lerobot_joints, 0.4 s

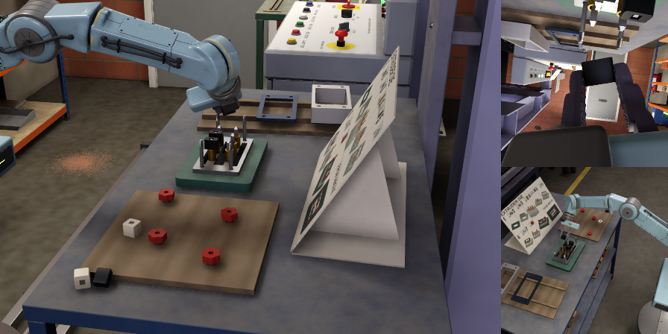R joints 9 61 16 45 9 90 33, 763 103 151, 4 74 -67, -93 -21 -29, 27. Torso joints 503. Base. Camera 1021 -1163 615, -16 89 -43, 98 17 0
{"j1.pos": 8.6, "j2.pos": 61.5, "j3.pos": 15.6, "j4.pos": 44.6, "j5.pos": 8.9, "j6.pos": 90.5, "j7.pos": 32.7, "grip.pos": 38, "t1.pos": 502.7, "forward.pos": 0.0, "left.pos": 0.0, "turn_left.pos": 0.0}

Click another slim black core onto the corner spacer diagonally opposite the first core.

{"j1.pos": 3.7, "j2.pos": 68.1, "j3.pos": 11.6, "j4.pos": 37.0, "j5.pos": 12.5, "j6.pos": 93.2, "j7.pos": 53.4, "grip.pos": 0, "t1.pos": 502.7, "forward.pos": 0.0, "left.pos": 0.1, "turn_left.pos": 0.0}
